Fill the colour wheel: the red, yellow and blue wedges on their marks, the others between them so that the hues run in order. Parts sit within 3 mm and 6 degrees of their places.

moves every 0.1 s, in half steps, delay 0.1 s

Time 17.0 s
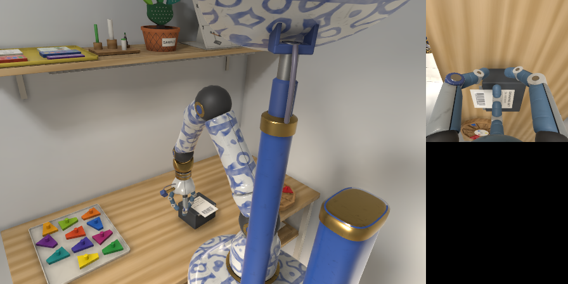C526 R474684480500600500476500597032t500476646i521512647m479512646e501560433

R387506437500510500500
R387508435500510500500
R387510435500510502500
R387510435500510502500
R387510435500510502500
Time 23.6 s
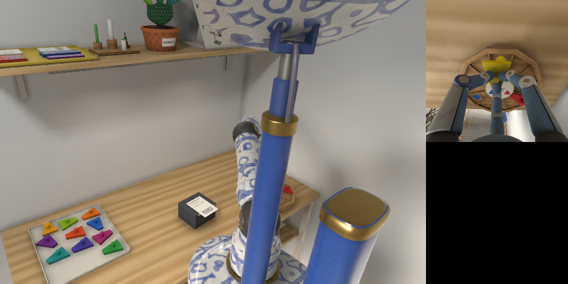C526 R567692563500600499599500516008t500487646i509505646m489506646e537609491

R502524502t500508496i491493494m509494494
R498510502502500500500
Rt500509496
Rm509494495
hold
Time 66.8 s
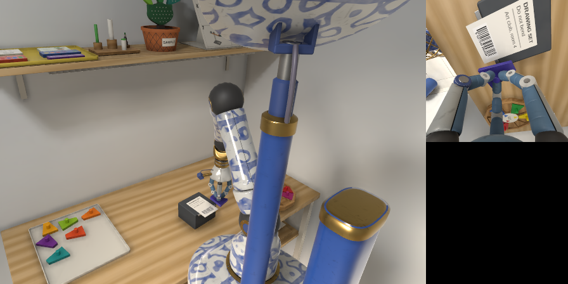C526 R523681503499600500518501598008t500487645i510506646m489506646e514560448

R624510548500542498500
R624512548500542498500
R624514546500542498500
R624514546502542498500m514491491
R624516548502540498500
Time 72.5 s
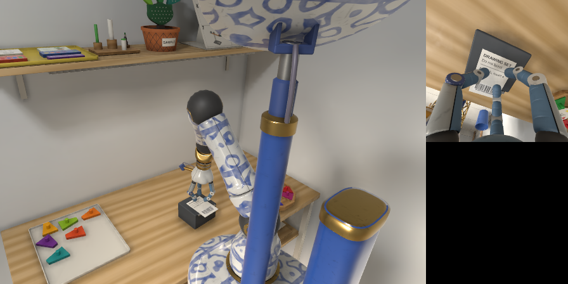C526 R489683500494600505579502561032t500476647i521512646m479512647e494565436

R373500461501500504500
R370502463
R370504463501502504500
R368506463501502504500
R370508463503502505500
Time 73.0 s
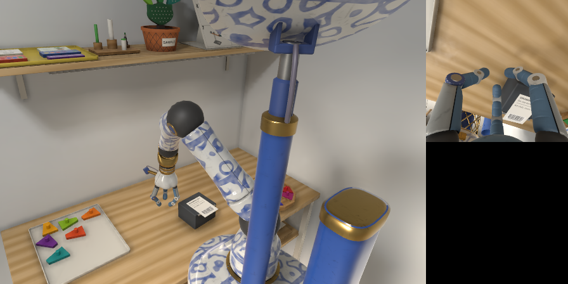C526 R454683490492599506579503561032t500476647i521512646m479512647e482571426

R370510463e449546465
R370512463501500504500e448552469
R368514463501500504500
R370514465501502504500
R370516465503502507500
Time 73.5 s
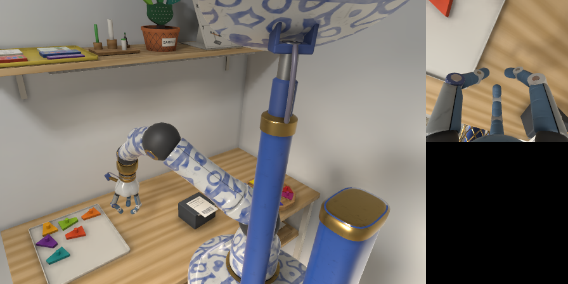C526 R415686479490599508580504560032t500476647i521512646m479512647e468586419

R370518465
R372520465
R381526471501500504500
R401528476
R435526486501500504500
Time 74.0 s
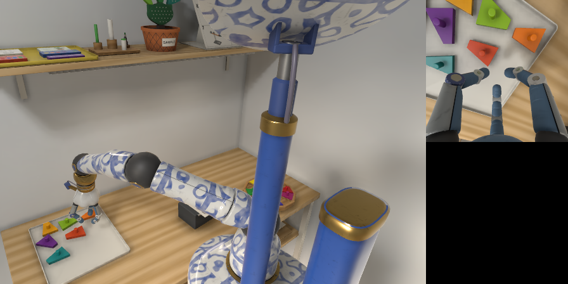C526 R386692470488599509580504559032t500476647i521512646m479512647e458610421

R466520495501500504500
R488510502
hold
hold
hold
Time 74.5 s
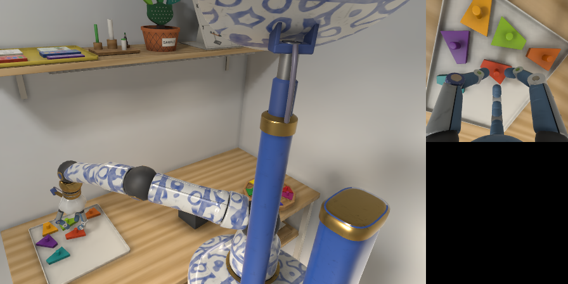C526 R379695469486599510580505559032t500476647i521512646m479512647e457615423

hold
R500512502t500505500i496498500m505497500
R500524500
R502528500t500505500i496498500m505497500
R502524500t500505500i496498500m505497500
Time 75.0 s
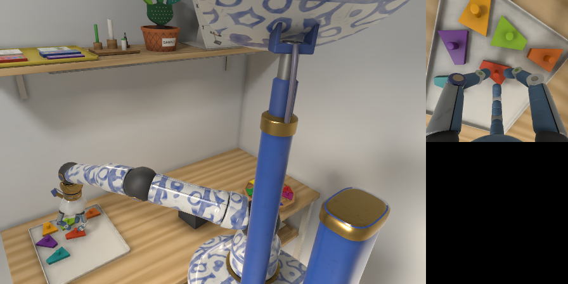C526 R379699469486599510580505559024t500480647i518511646m483510647e456617424

Rt500505500i496498500m505497500
R500504500t500505500i496498500m505497499
R500500500t500505500i496497500m505497499
Rt500505500i496497500m505497500
Rt500503500i496497500m501500500
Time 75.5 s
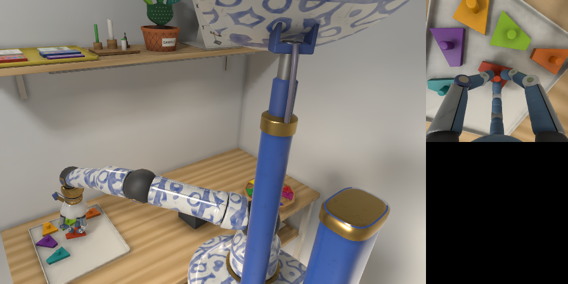C526 R379701469486599510580505559012t500487647i513508647m489506647e456618424

Rt500504498i495497497m506497497
R500494500t500509495i489493493m512493492
R500484500t500511494i486492491m514492491
R502464500t500508495i489494493m511494493
R510448504i490494494
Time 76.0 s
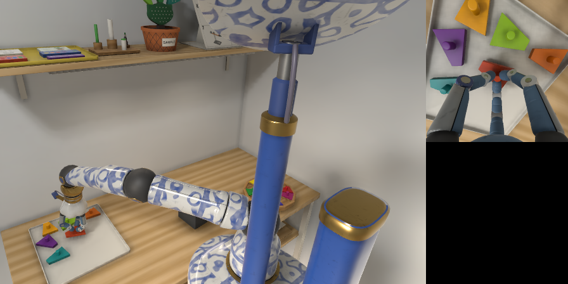C526 R379696469486599510580506559009t500488646i511507646m490505646e457616423

R530442513
R555446525e518428477
R587460536t500509496i489494494
R608474544t500510495i488493493m513493492
R622480550498500498500t500511494i486492491m514492491
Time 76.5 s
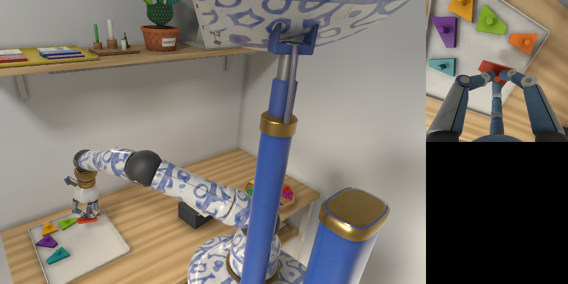C526 R397686476485598510580506559009t500488646i512507646m490505646e463596419

R625484553t500512494i485492491m515492491
R627486555
R625488555501498496500
R625490555499498496500e542454527
R625490555e542460531
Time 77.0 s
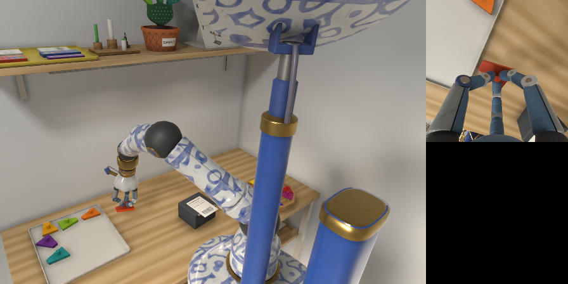C526 R433682491486599509580506560008t500488646i511507646m490505646e475578425

R625490553
R625490555500498498500
R623494554
R623494552498500498500
R623494552498500498500
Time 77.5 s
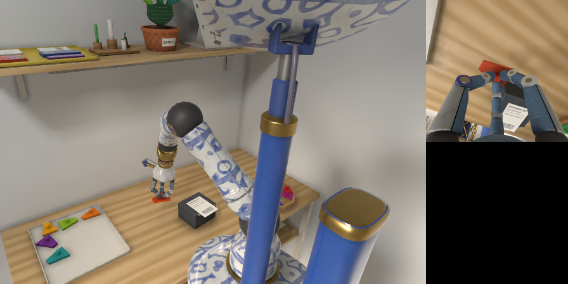C526 R463680504487599508579505561008t500488646i511507646m490505646e488569436

R621496554
R623500554e537496546
R623500552500498498500
R621500552
R623500552498500498500
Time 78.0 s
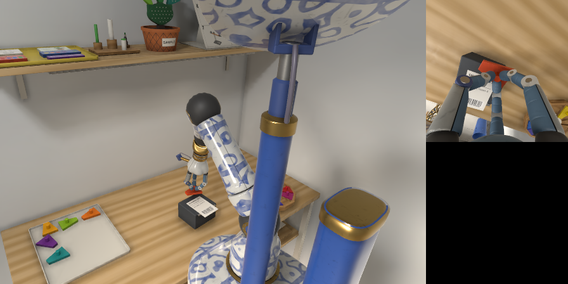C526 R496680518488599508579505562008t500488646i511507646m490505646e500568449

R625502555
R621504552500500498500
R623504554500498498500
R623506554
R625506555e549536559
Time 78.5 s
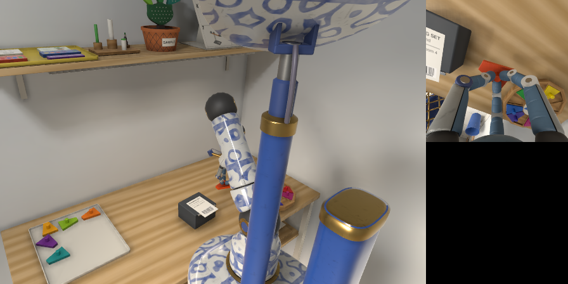C526 R530681532489599506578505562008t500488646i511507646m490505646e513573465

R623508552500500498500
R621510552
R623510552
R623510552
R625512553i486491491m516492490
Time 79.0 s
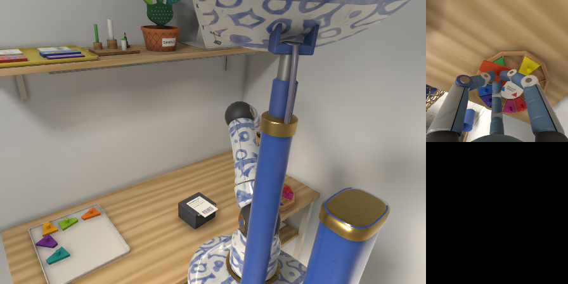C526 R566684548490599506578505562008t500488646i511507646m490505646e531586480

R623514552500498498500
R619516552
R608518548
R591520541
R560530528
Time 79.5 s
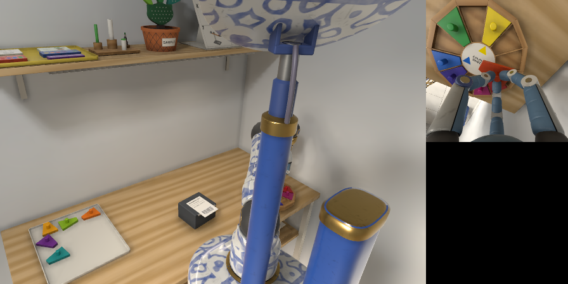C526 R593688558490599504577505563008t500488646i511507646m490505646e556608489

R530540515502500498500
R509534508
R502522502
R500510500
hold
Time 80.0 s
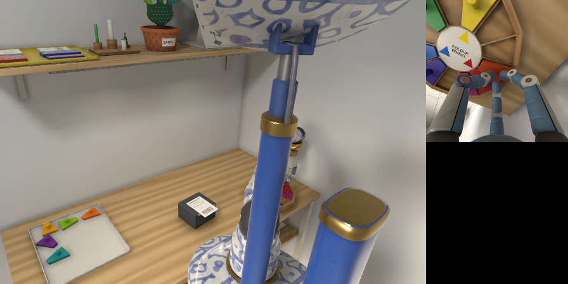C526 R597696560491599505577504563008t500488646i511507646m490505646e560616490

hold
hold
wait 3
R498500500500498500500
R496504497500494500500
R496506497502492500500
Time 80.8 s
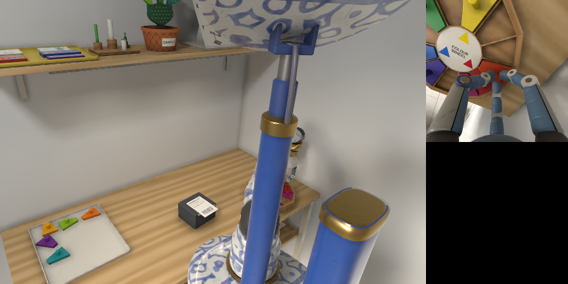C526 R596696560491599505576503565008t500488646i511507646m490505646e560615490

hold
R500504500
R500508500
R500512500
R500510500
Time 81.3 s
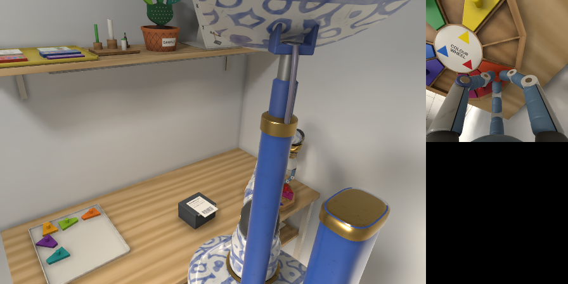C526 R596698560491599506575503566008t500488646i511507646m490505646e560616490

R500508500
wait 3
Rt500506497i493496496m508496495
R500502500t500501500i499500500m501500500
Rt500499500i501500500m499500500
Rt500498500i501500500m499501500
Rt500498500i502501500m498501500
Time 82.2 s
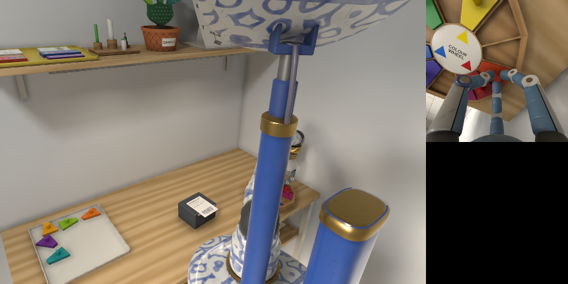C526 R597699560491599506575503566012t500486646i513508646m488506646e560616490

Rt500497500m498501500
R500494500t500491500i508505500m491505500
R500484500t500491500i507504500m492505500
R498470498
R492462497
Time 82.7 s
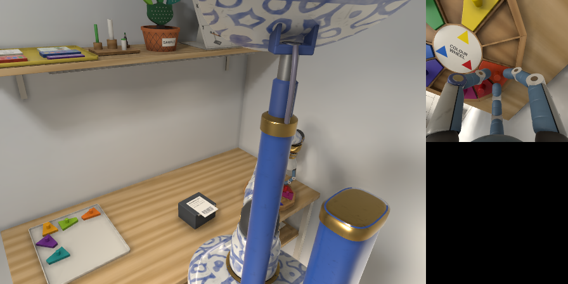C526 R596696560491599506575503566030t500477646i520512646m481511646e560614490

R471468493500496500500e464466500
R445480487500490500500e442452497
R412488478502486498500
R391490472502482498500
R378490468502480500500
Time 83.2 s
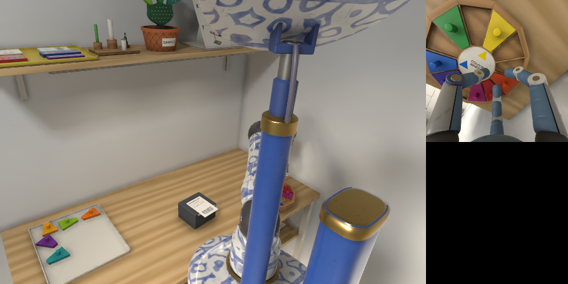C526 R579691556491599507568501573032t500476646i521512646m479512646e544599488

R374490467502480500500
R374490467502480498500
R372492467502480498500
R373494469502480500500e427464464
R377494470502480500500
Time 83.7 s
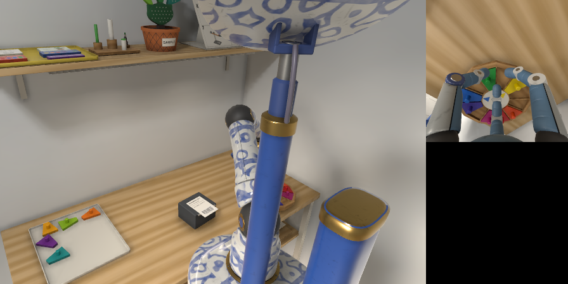C526 R545689547490599509553498585032t500476646i521512646m479512646e523585478

R375494470502480500500
R374494467502480500500
R376496468502482500500
R376498468502482498500
R375498470502480498500
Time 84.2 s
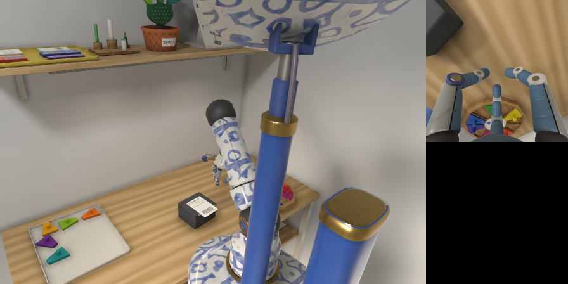C526 R512688539489599509538495593032t500476646i521512646m479512646e507579468

R374500467502480500500
R374500467504480501500
R376500468504480499500e445506465
R375502470504480499500e443514466
R375504470504480501500
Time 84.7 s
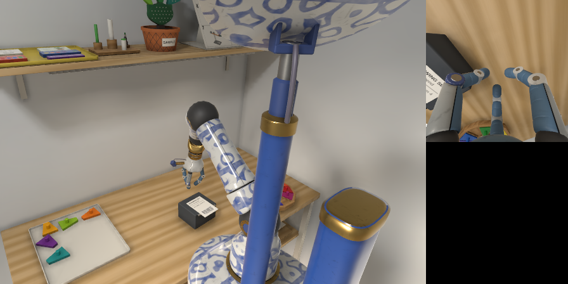C526 R478688531489599511520492598032t500476646i521512646m479512646e493579458

R375504470504480501500
R376504468504480499500
R375506470504480499500
R373506469504480501500
R374506467504482501500
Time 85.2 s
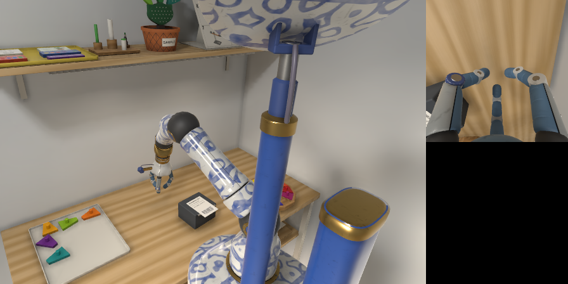C526 R444689523488599512501488599032t500476646i521512646m479512646e480587451

R376506468504480499500
R377508470504480499500
R379510470504482501500
R391512474504484501500
R410512479504486501500
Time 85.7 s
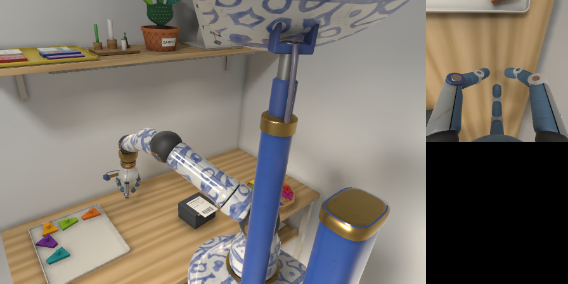C526 R409692514488598513483485597032t500476646i521512646m479512646e469603448

R441512487502490502500
R471510493502494502500
R490504498
hold
hold
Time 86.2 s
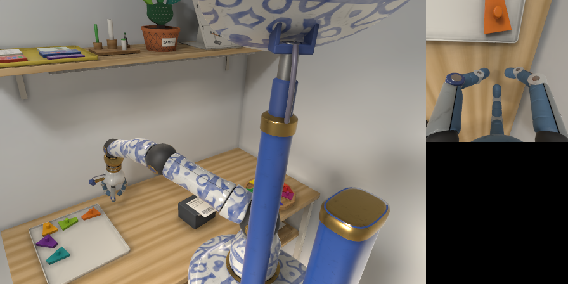C526 R403694513487598514479484596032t500476646i521512646m479512646e467610449

hold
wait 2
B500505500
B500514500
B500525500
B500533501
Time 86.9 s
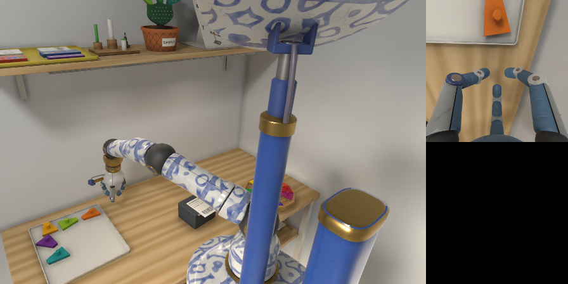C526 R400694511486598514479484597032t500476646i521512646m479512646e463610445

R500500500 B500540501
B500545501
B501548500
B501549500
B500548501
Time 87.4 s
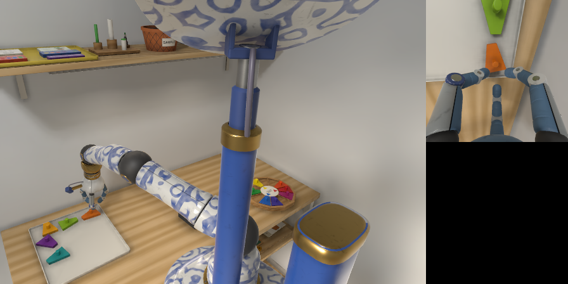C526 R382694496486598514479484596032t500476646i521512646m479512646e444610430

B500544501
B500538501
B500531500
B500522500
B500512500
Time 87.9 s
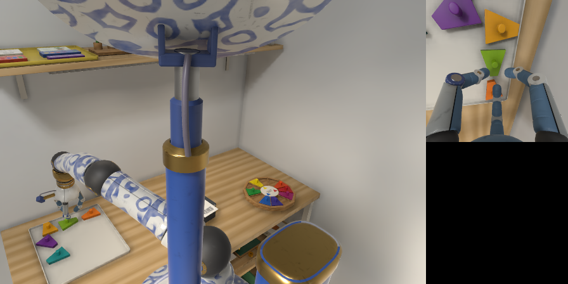C526 R366694482487598514479484596032t500476646i521512646m479512646e430610418

hold
hold
hold
hold
R502514502t500502500i498499500m502499500
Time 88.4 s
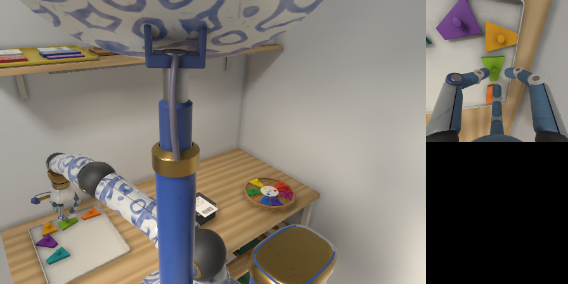C526 R365694481486598514479484596032t500476646i521512646m479512646e429610417

R506530503500502500500t500504500i497498500m504498500
R504536503t500504500i497498500
R502528500t500504500i496498500m504498500
R502516500t500504500i496498500m504498500
R500506500t500504500i496498500m504498500
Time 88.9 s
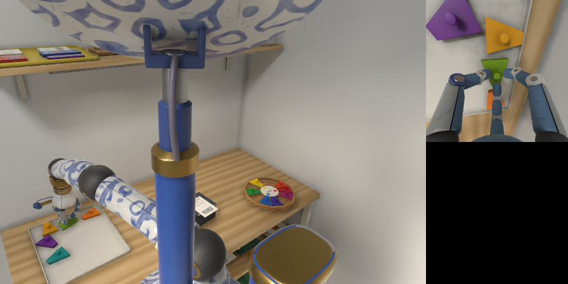C526 R365701481487598514480484597022t500481646i517510646m484510646e428613418

Rt500504500i496498500m504498500
Rt500504500i496498500m504498500
Rt500504500i496498500m504498500
R502498500t500504500i496497500m504498500
R502492500t500499500i501500500m502499500
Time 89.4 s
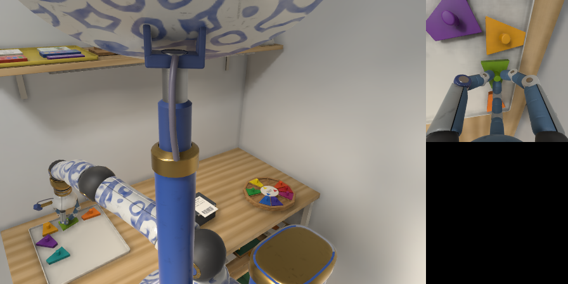C526 R365701481487598514480484597012t500486647i513508647m489507647e428614418

R500484500t500504498i494496497m506496497
R502466502t500509495i488493492m512493492
R508450503500502500500t500512494i485492491m513492491
R531446509500506500500t500509496i489494494m510494494
R554454517498510500500
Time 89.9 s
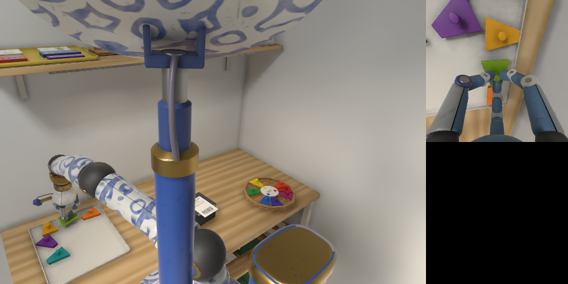C526 R367693482486598514481484597009t500487646i511507646m490505646e430606417

R573470524498512500500t500509496i489494494
R577486525498514500500m510494494
R558496518498510498500t500508496m510495494
R533498510498506498500t500510495i488493493m511494493
R513500504t500508496i490494494m510495494
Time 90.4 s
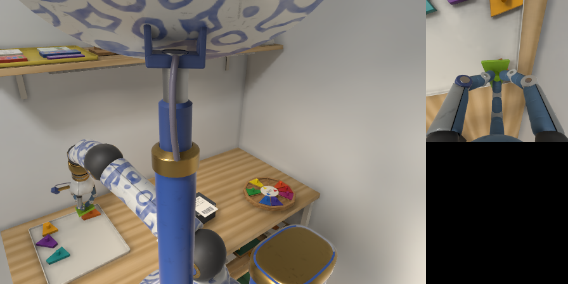C526 R383688487488598514490485598009t500487646i511507646m490506646e435595418

hold
hold
R500500500
B500499500
B500491500
B500478500
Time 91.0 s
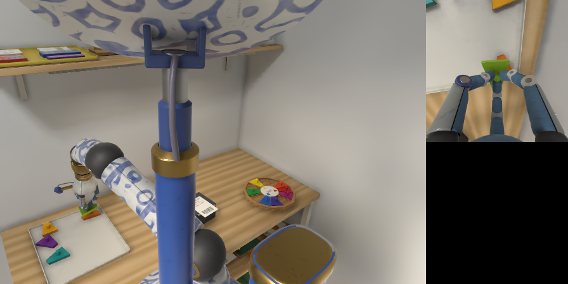C526 R385688488489598514491485599009t500487646i512507646m490506646e436595419

R504498503 B500464500
B500457500
B500458500
B500466499
B500480500
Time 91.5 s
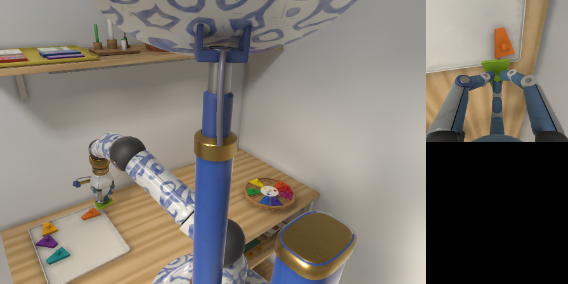C526 R400688501488598514491485599009t500487646i512507646m490506646e452595431

hold
hold
hold
hold
hold
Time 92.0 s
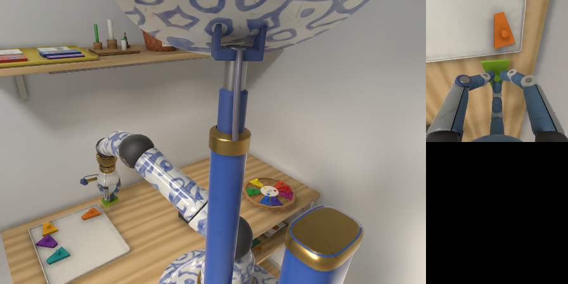C526 R402688502488598514491485599009t500487646i512507646m490506646e453595432

hold
R508498503500502500500
R521496508500504500500
R548490516500508500500t500509496m509494495
R579486525498514500500
